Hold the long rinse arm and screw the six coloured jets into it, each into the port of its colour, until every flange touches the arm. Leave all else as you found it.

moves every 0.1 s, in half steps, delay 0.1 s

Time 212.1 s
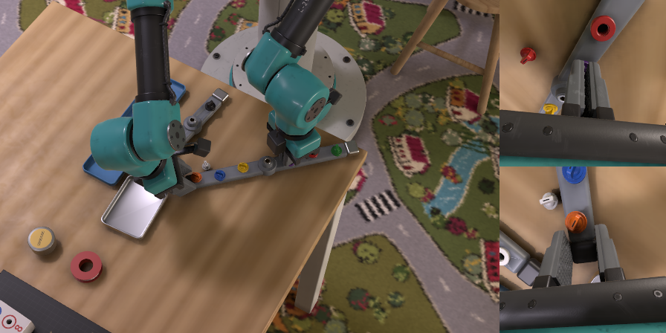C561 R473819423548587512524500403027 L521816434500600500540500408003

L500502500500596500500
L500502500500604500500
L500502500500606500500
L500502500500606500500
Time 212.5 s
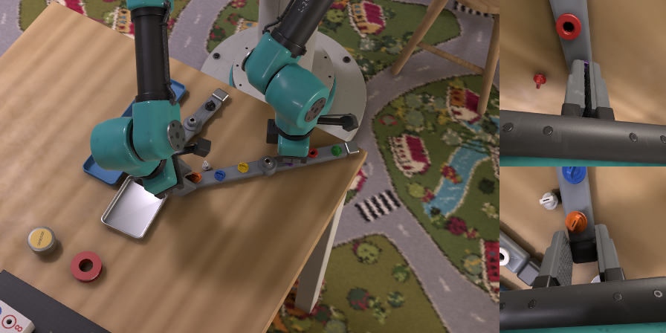C561 R473819423548587512524500403027 L521816434500600500473500404003

L500502500500606500500
L500502500500604500500
L500502500500604500500
L500502500500606500500
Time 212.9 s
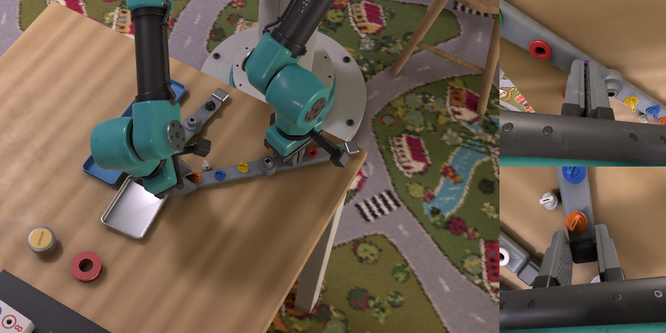C561 R473819423548587512524500403027 L521816434500600500412500452003

L500502500499606499500
L500502500499606499500
L500502500500606500500
L500502500501604499500
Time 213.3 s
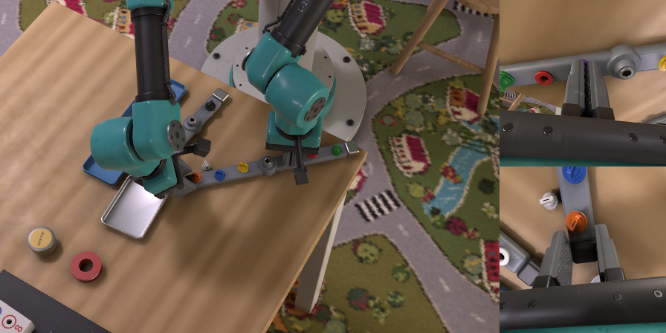C561 R473819423548587512524500403027 L521816434500600500408500539003

L500502500500604500500
L500502500500606500500
L500502500500606500500
L500502500500604500500
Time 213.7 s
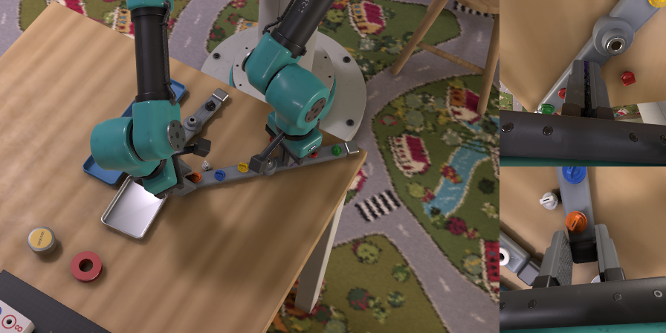C561 R473819423548587512525500403027 L521816434500600500463500593003

L500502500500604500500
L500502500499606499500
L500502500500606500500
L500502500500606500500
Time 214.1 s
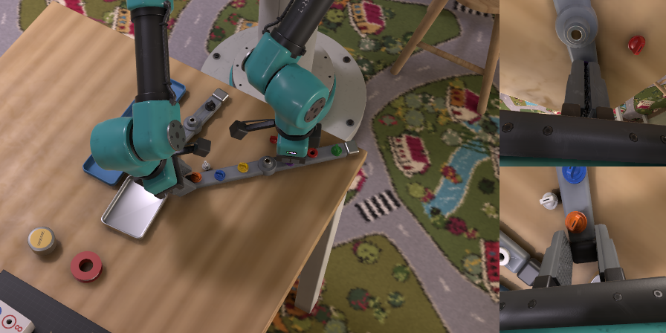C561 R473819423548587512525500403027 L521816434500600500531500595003

L500502500500606500500
L500502500500604500500
L500502500500604500500
L500502500500604500500
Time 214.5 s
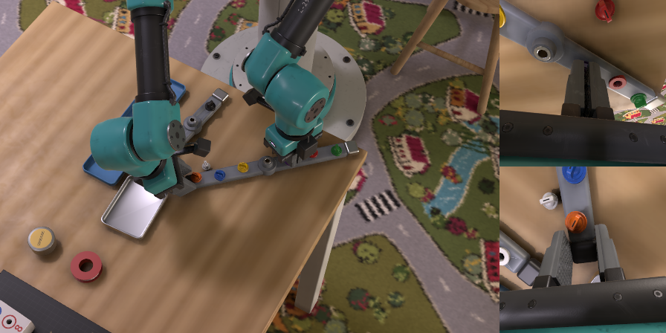C561 R473819423548587512525500403027 L521816434500600500590500544003

L500502500500606500500
L500504500500606500500
L500504500500604500500
L500502500500592500519
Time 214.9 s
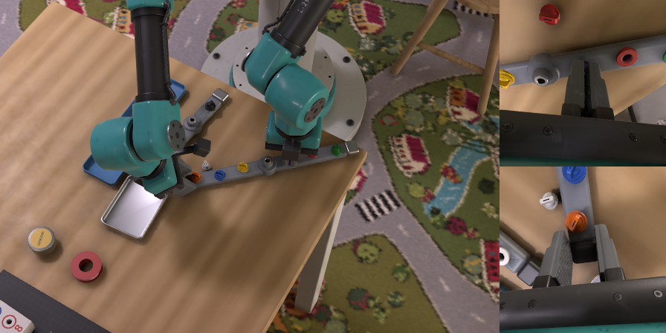C561 R473819423548587512525500403027 L521816434500600500594500466003

L500502500500554500500
L500502500500506500500
L500502500500450500500
L500500500500412500500
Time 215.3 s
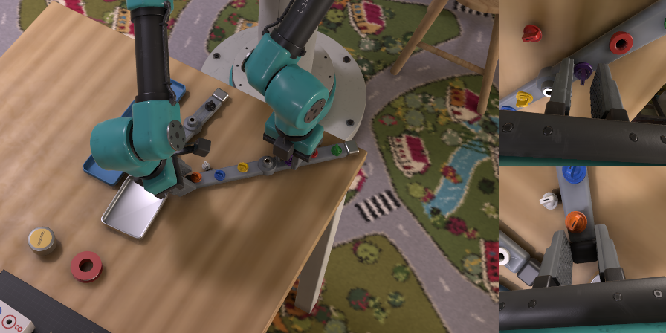C561 R473819423548587512525500403027 L521817434500600500592500461022

L500498500500398500500
L500498500500394500500
L500500500500394500500
L500500500500394500500
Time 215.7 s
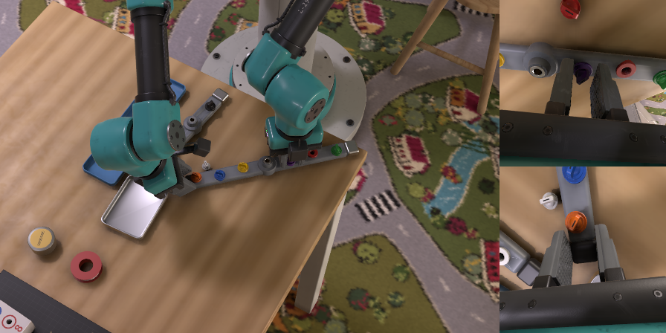C561 R473819423548587512525500403027 L521817434500600500593500537022

L500500500500396500500
L500500500500396500500
L500500500500394500500
L500500500500396500500
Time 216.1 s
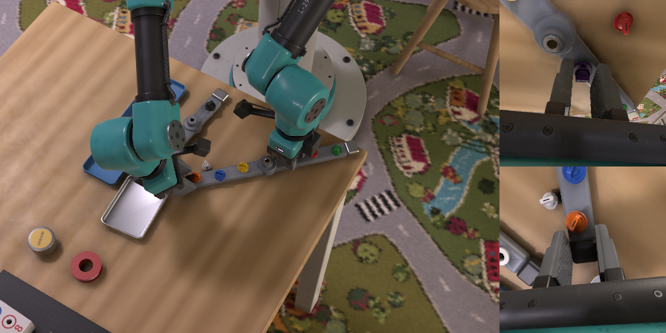C561 R473819423548587512525500403027 L521817434500600500539500592022

L500500500500394500500
L500500500500396500500
L500498500500396500500
L500500500500396500500
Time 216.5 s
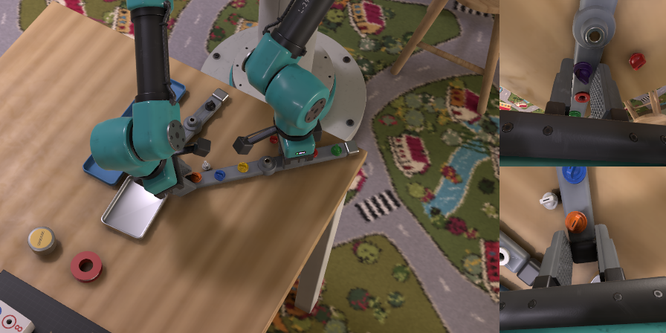C561 R473819423548587512525500403027 L521817434500600500461500592022

L500500500500396500500
L500500500500396500500
L500500500500396500500
L500500500500394500500
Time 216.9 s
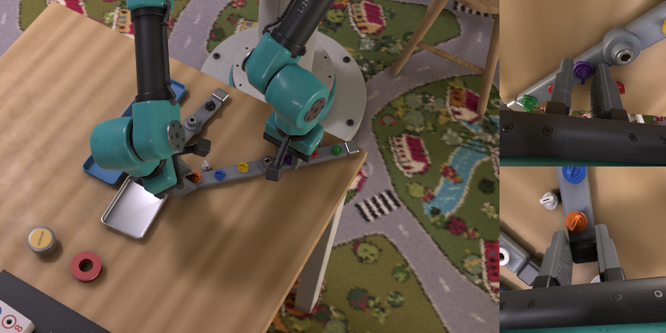C561 R473819423548587512525500403027 L521817434500600500407500537022

L500500500500394500500
L500500500500394500500
L500500500500394500500
L500500500500394500500
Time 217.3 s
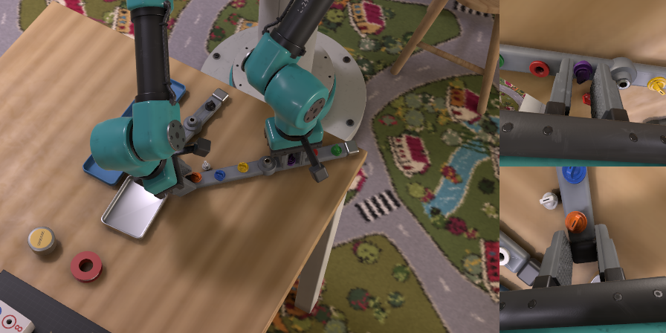C561 R473819423548587512525500403027 L521817434501600500413501450022

L500500500499394501500
L500500500499396501500
L500498500500396500500
L500500500500396500500
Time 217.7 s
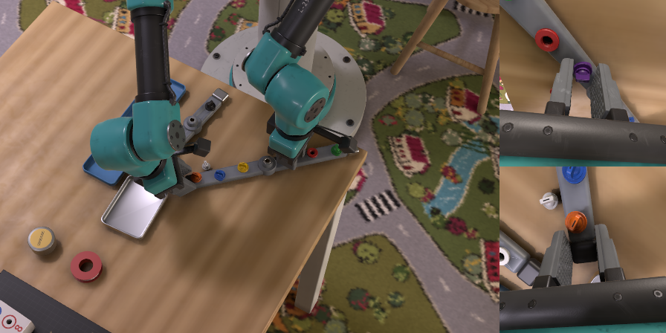C561 R473819423548587512525500403027 L521816434500600500476500403022

L500500500500394500500
L500500500500396500500
L500500500500398500500
L500500500500432500500
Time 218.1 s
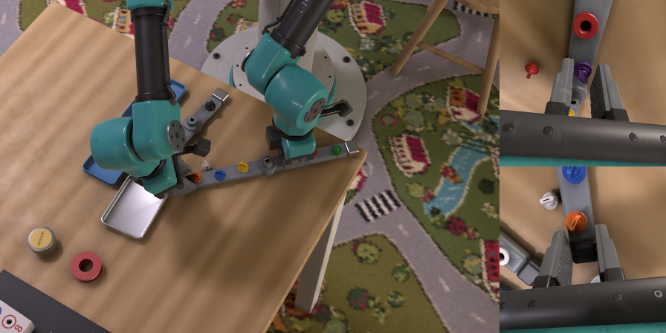C561 R473819423548587512525500403027 L521816434500600500549500413022

L500500500500474500500
hold
hold
L500500500500500500478
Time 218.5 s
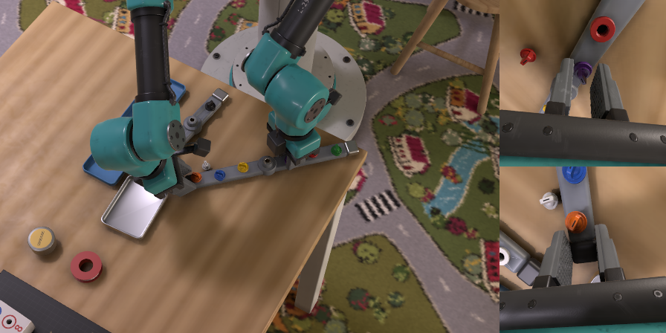C561 R473819423548587512525500403027 L521816434500600500553500415022

hold
hold
hold
L500500500
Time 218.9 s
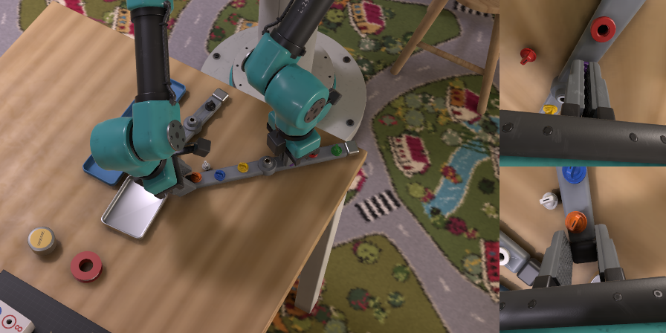C561 R473819423548587512525500403027 L521816434500600500554500416003

hold
L500500500500504500500
L500500500500536500500
L500500500500578500500
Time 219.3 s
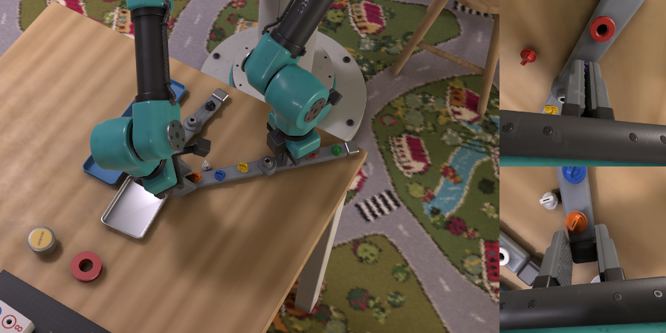C561 R473819423548587512525500403027 L521816434500600500544500410003

L500500500500600500500
L500500500500604500500
L500500500500604500500
L500500500500604500500
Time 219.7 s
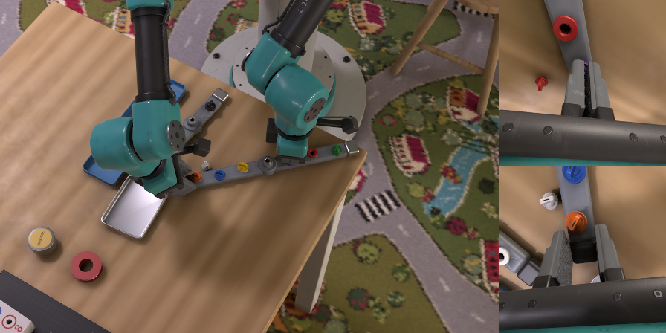C561 R473819423548587512525500403027 L521816434500600500469500405003

L500500500500606500500
L500500500500604500500
L500500500500604500500
L500500500500604500500
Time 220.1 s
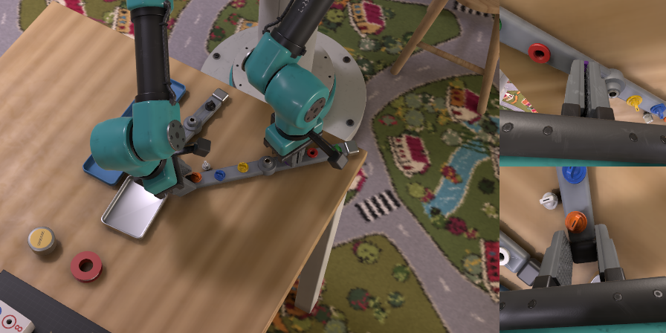C561 R473819423548587512525500403027 L521816434500600499410500456003

L500500500501604499500
L500500500501604499500
L500500500500606500500
L500500500500606500500
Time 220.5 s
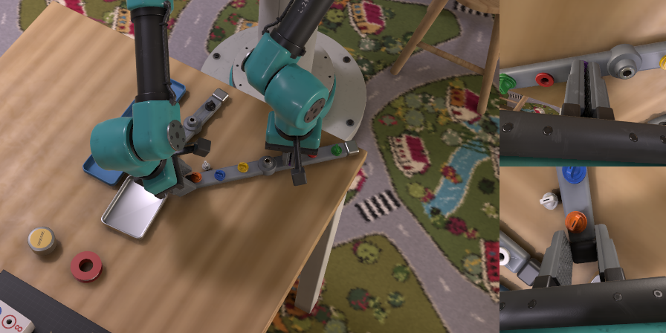C561 R473819423548587512525500403027 L521816434500600500409500542003

L500500500500606500500
L500500500500606500500
L500500500500604500500
L500500500500606500500
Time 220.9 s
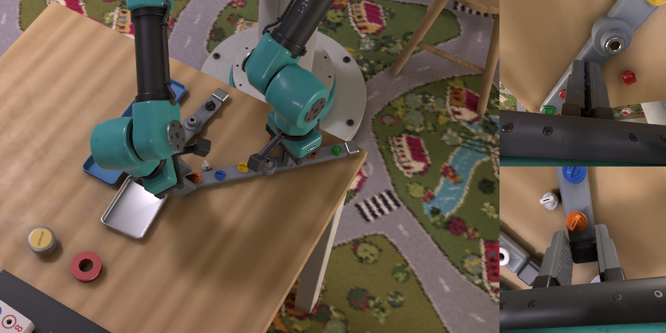C561 R473819423548587512525500403027 L521817434500600500458500591003

L500500500500604500500
L500500500499604499500
L500500500499604499500
L500500500500604500500
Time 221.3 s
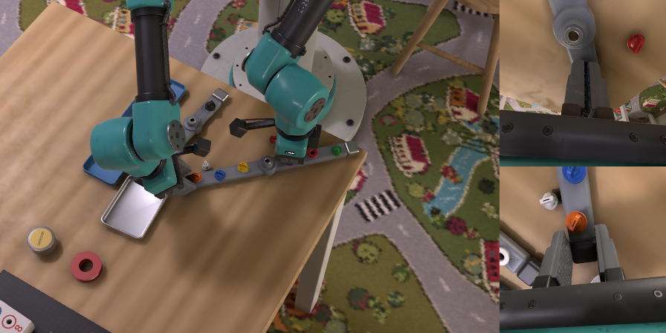C561 R473819423548587512525500403027 L521817434500600500535500594003

L500500500500604500500
L500500500500604500500
L500500500500606500500
L500500500500604500500
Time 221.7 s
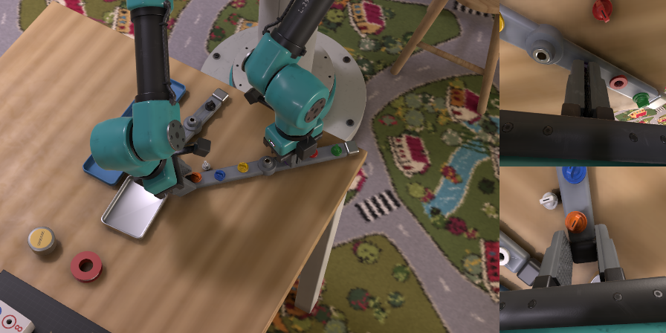C561 R473819423548587512525500403027 L521817434500600500595500531003

L500502500500606500500
L500502500500604500500
L500500500500606500500
L500500500500584500519
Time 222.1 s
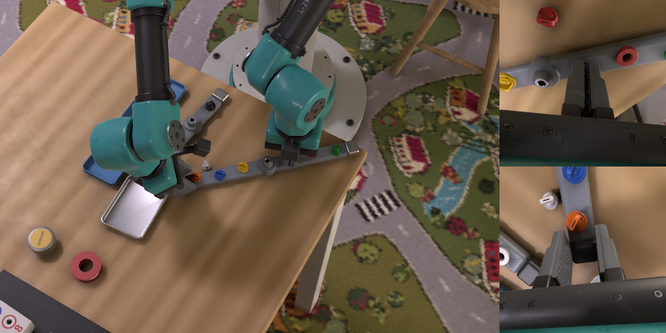C561 R473819423548587512525500403027 L521817434500600500589500455004

L500500500500544500500
L500500500500494500500
L500500500500440500500
L500500500500408500500
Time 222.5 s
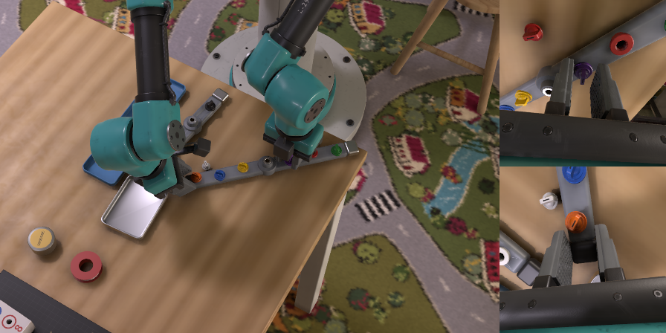C561 R473819423548587512525500403027 L521817434500600500596500472022

L500500500500396500500
L500500500500394500500
L500500500500396500500
L500500500499394499500
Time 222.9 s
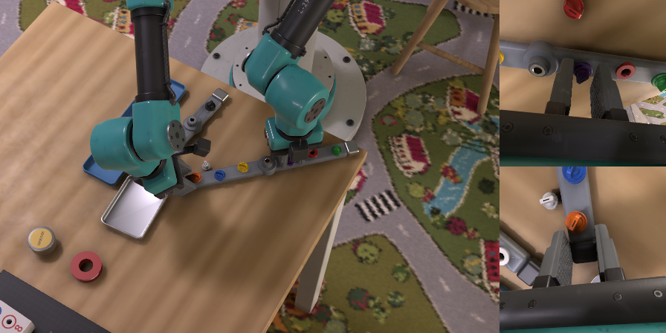C561 R473819423548587512525500403027 L521817434500600500591500540022

L500500500499394499500
L500500500500396500500
L500500500500394500500
L500500500500394500500
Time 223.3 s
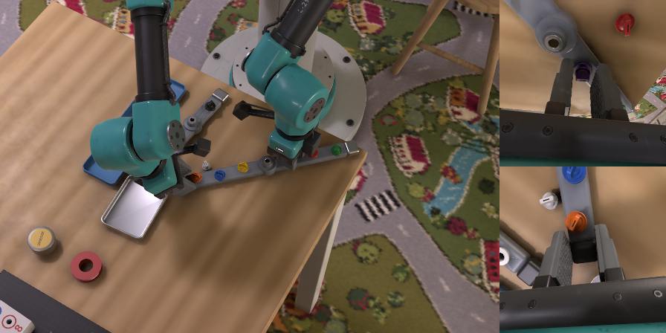C561 R473819423548587512525500403027 L521817434501600500525500597022

L500500500500396500500
L500500500500396500500
L500502500499394501500
L500500500499396501500
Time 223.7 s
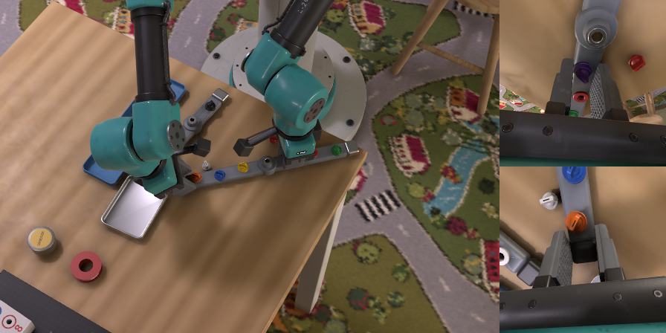C561 R473819423548587512525500403027 L521817434500600499449501586022

L500500500500394500500
L500500500500394500500
L500500500500396500500
L500500500501394501500
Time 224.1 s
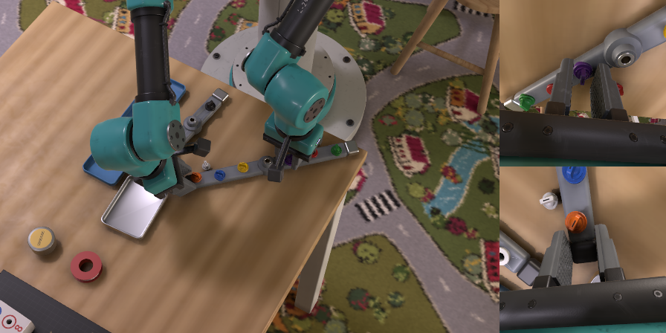C561 R473819423548587512525500403027 L521817434500600500405501532022

L500500500501398501500
L500500500500394500500
L500500500499394499500
L500500500500394500500
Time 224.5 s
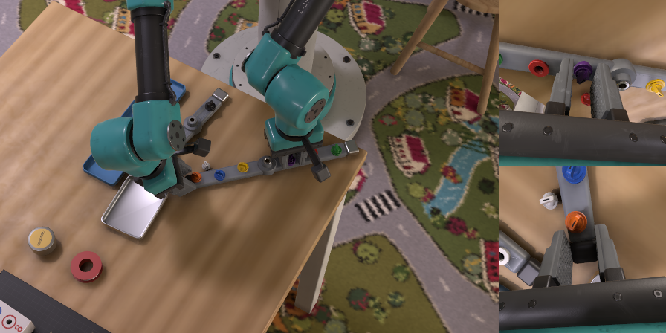C561 R473819423548587512525500403027 L521817434500600500411500455022

L500500500500396500500
L500500500500396500500
L500500500499396501500
L500500500499396501500
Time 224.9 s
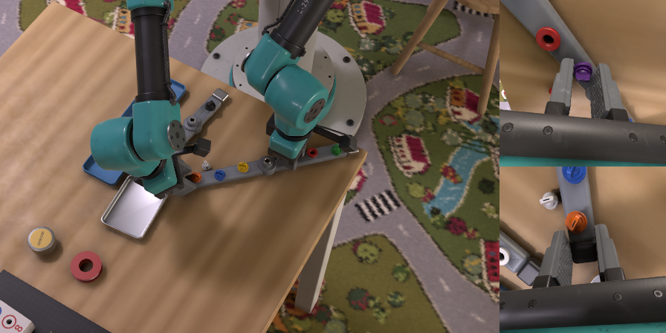C561 R473819423548587512525500403027 L521817434500600500479500402022

L500500500500394500500
L500500500500396500500
L500500500500402500500
L500500500500438500500
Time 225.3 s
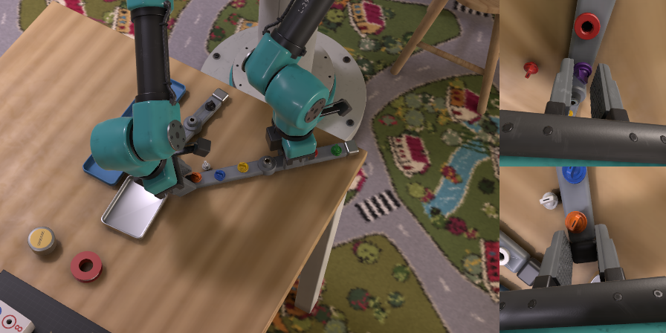C561 R473819423548587512525500403027 L521817434500600500550500413022

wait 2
L500500500500500500500
hold
L500500500500500500478
hold
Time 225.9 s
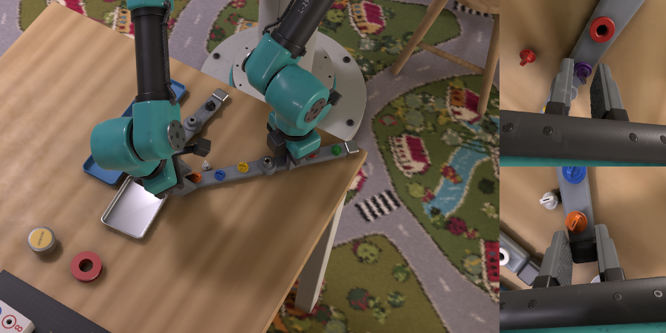C561 R473819423548587512525500403027 L521817434500600500553500415022

hold
hold
hold
hold
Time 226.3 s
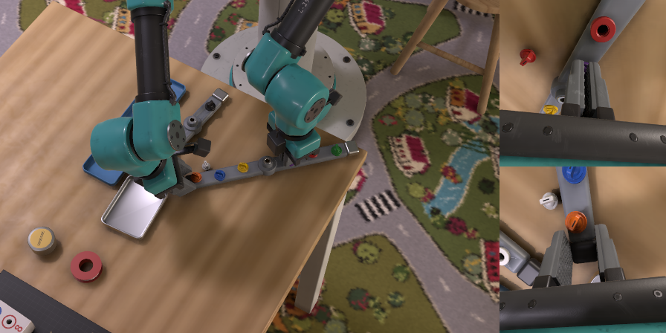C561 R473819423548587512525500403027 L521817434500600500553500415003

L500500500500508500500
L500500500500544500500
L500502500500584500500
L500502500500602500500
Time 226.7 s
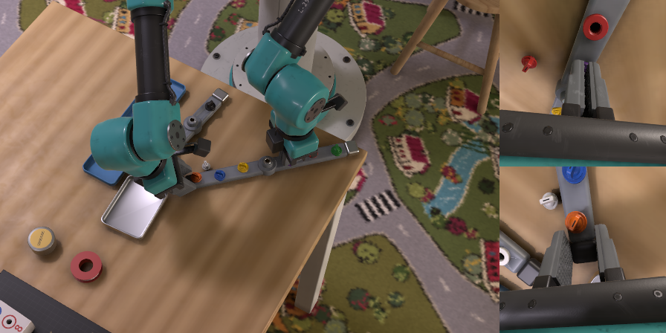C561 R473819423548587512525500403027 L521817434500600500522500403003

L500502500500604500500
L500502500500604500500
L500502500500604500500
L500502500500606500500
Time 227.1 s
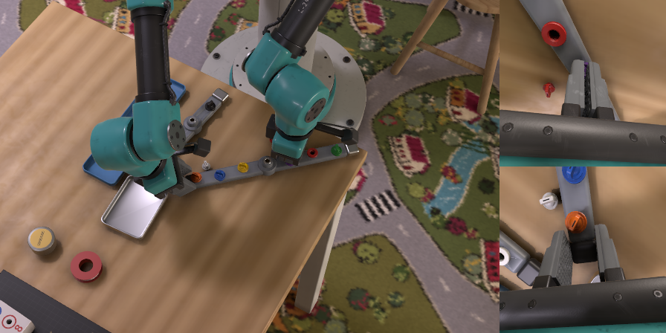C561 R473819423548587512525500403027 L521817434500600500446500416003

L500502500501604499500
L500502500501604499500
L500502500500604500500
L500502500500604500500
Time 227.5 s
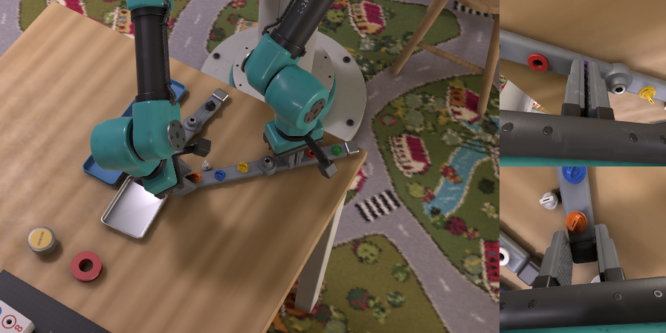C561 R473819423548587512525500403027 L521817434500600500402500479003

L500502500500606500500
L500502500500604500500
L500502500500606500500
L500502500500606500500
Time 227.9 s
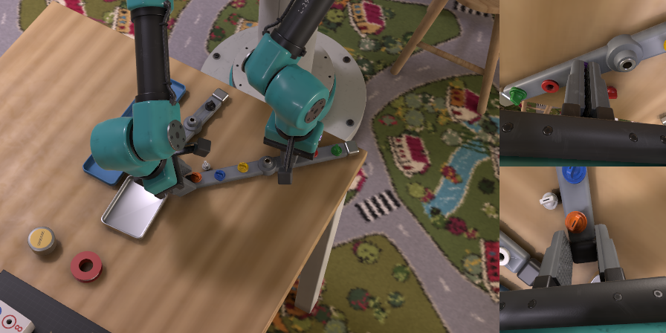C561 R473819423548587512525500403027 L521817434500600500416500555003

L500502500500606500500
L500502500500606500500
L500502500500604500500
L500502500500604500500
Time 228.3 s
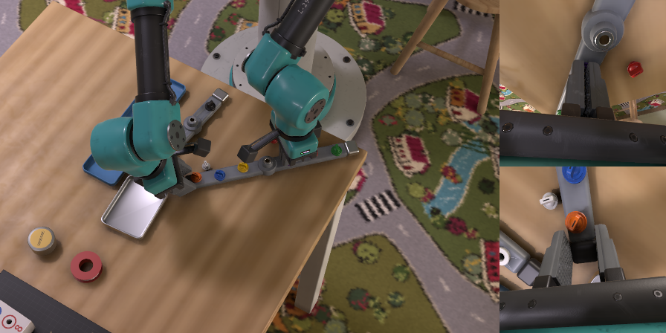C561 R473819423548587512525500403027 L521817434500600500481500598003

L500502500500604500500
L500502500500604500500
L500502500500606500500
L500502500500606500500
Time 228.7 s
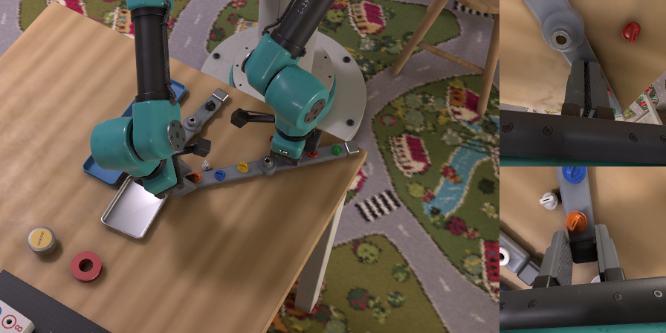C561 R473819423548587512525500403027 L521817434500600500556500583003

L500502500500606500500
L500502500500606500500
L500502500500604500500
L500502500500604500500
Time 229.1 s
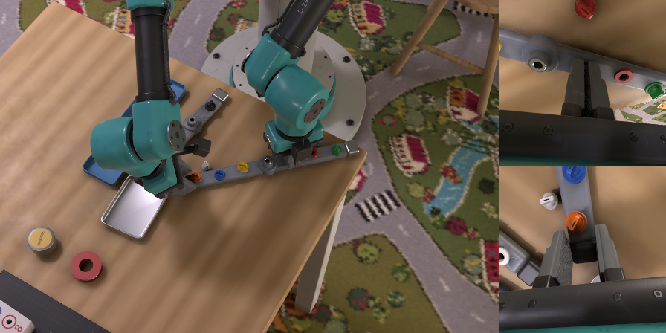C561 R473819423548587512525500403027 L521817434500600500599500517003

L500502500500604500500
L500502500500604500519
L500502500500578500500
L500502500500536500500
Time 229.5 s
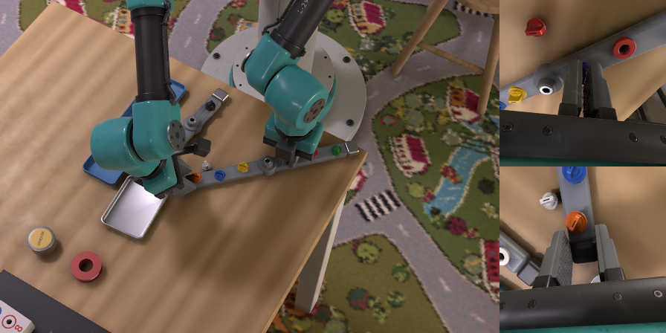C561 R473819423548587512525500403027 L521817434500600500586500448016

L500500500500482500500
L500498500500430500500
L500498500499402501500
L500500500499394501500
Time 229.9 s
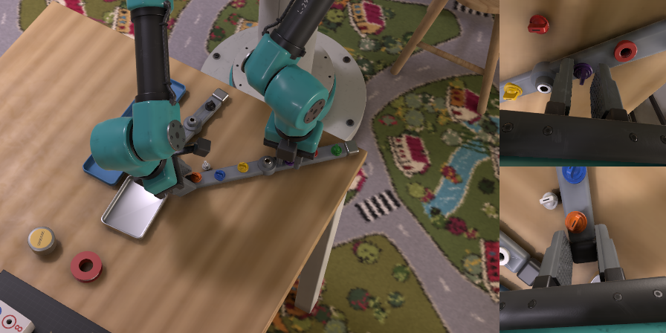C561 R473819423548587512525500403027 L521817434500600500599500487022

L500500500500396500500
L500500500500396500500
L500500500500396500500
L500500500500396500500
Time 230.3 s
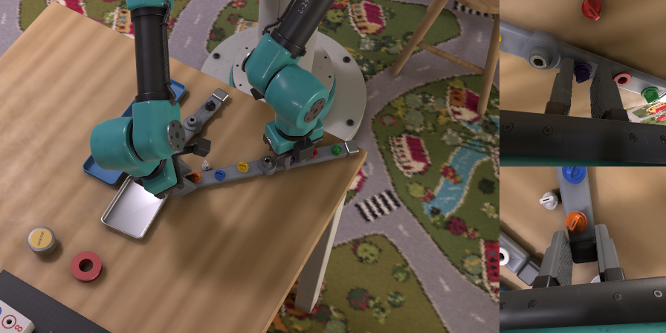C561 R473819423548587512525500403027 L521817434500600500579500561022

L500500500500396500500
L500500500500394500500
L500500500500396500500
L500500500500394500500
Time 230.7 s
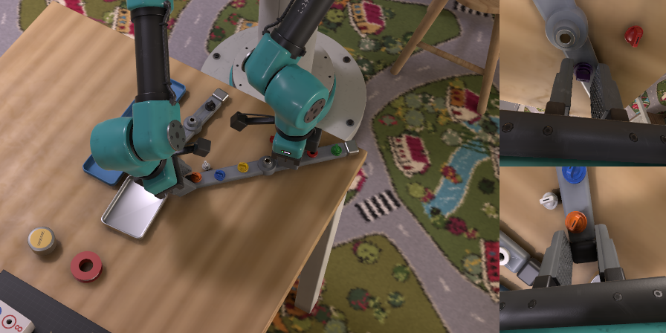C561 R473819423548587512525500403027 L521817434500600500512500599022

L500500500500394500500
L500500500500396500500
L500500500500396500500
L500500500499394501500
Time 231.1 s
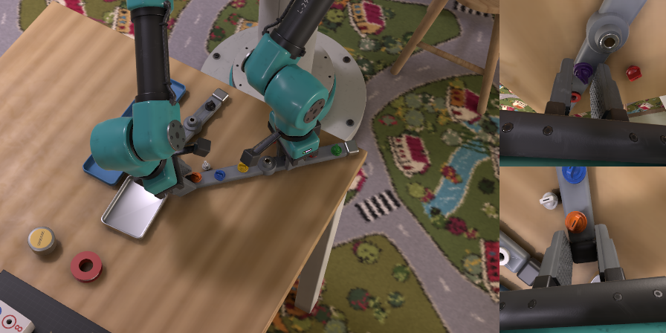C561 R473819423548587512525500403027 L521817434501600500437500578022

L500500500499396501500
L500498500500396500500
L500500500501394501500
L500500500500394500500
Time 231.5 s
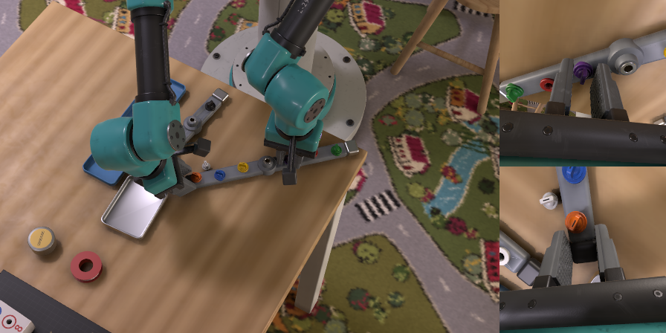C561 R473819423548587512525500403027 L521817434500600500400500499022

L500500500500396500500
L500500500500396500500
L500500500500396500500
L500500500500396500500
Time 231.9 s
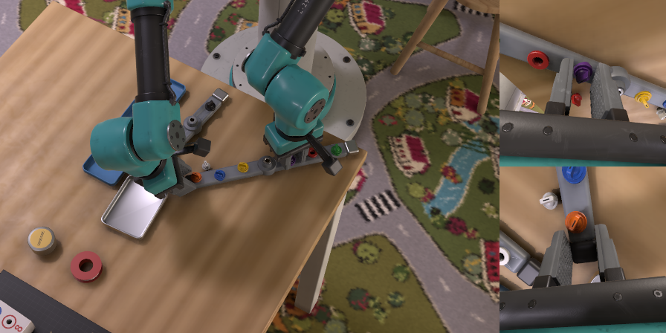C561 R473819423548587512525500403027 L521817434500600500423500436022

L500500500499394501500
L500500500499396501500
L500498500500394500500
L500500500500394500500
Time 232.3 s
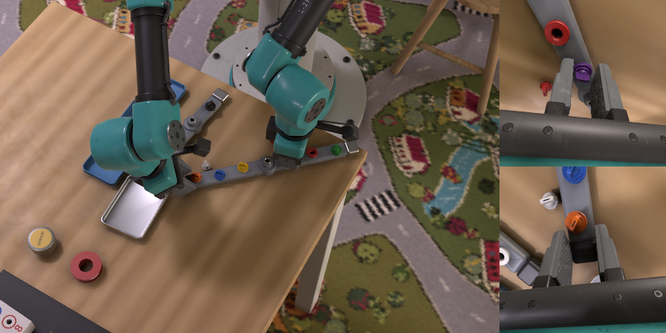C561 R473819423548587512525500403027 L521817434500600500492500400022

L500500500500394500500
L500500500500408500500
L500500500500448500500
L500500500500486500500
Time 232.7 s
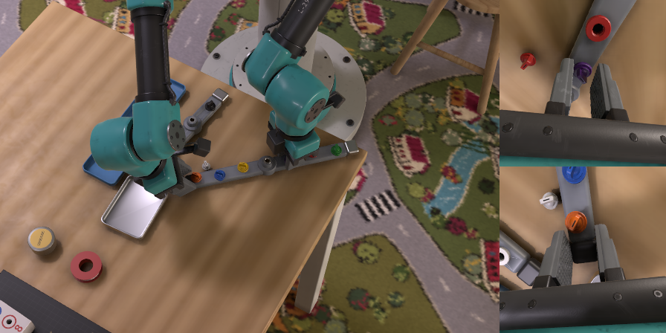C561 R473819423548587512525500403027 L521817434500600500552500415022

hold
L500500500500500500500
hold
L500500500500500500478
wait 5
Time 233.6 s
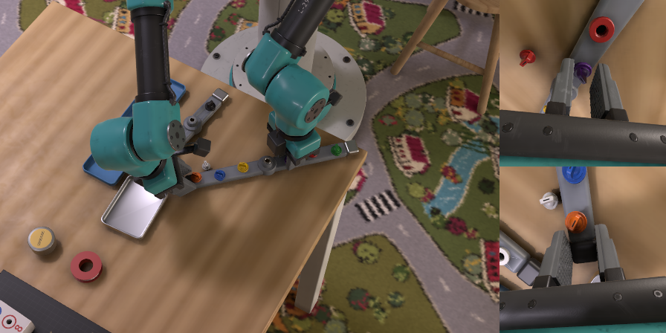C561 R473819423548587512525500403027 L521817434500600500553500415013

hold
hold
L500500500500512500500
L500500500500552500500
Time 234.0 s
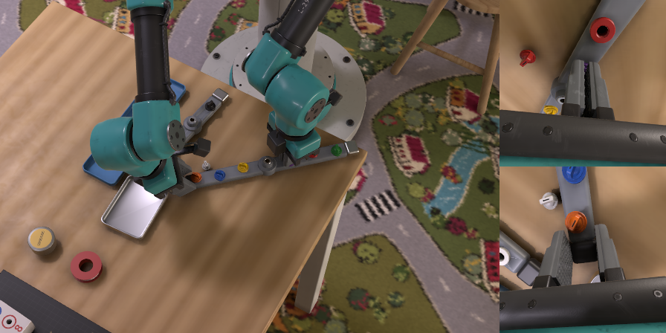C561 R473819423548587512524500403027 L521817434500600500552500414003

L500500500500586500500
L500500500500600500500
L500500500500602500500
L500500500500602500500
